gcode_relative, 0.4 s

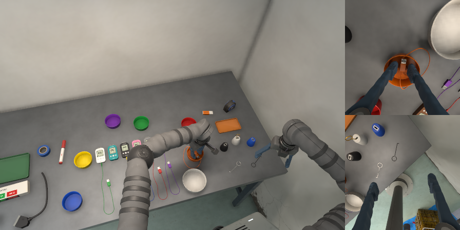R 435 -385 193, 0 0 -100, -42 -91 0, 124. L 566 -70 34, 0 0 -100, -52 85 0, 25. Camera 19 162 1227, 56 -9 -83, -10 -99 4

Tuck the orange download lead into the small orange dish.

T2 G91 G1 X0.0 Y0.0 Z9.3
